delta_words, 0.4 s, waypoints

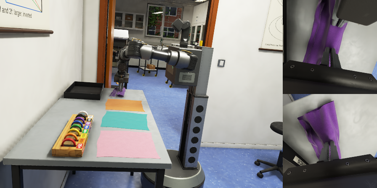R -130 423 1842, 1 97 -23, 100 0 4, 6. L -129 424 1757, -1 97 23, 100 0 4, 6. Base. Camera 464, 2 25 97, 100 -9 0

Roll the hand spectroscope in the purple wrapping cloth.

R right 3 down 2 tipaway 0 open 2 L right 3 down 2 tipaway 0 open 2 B500500500
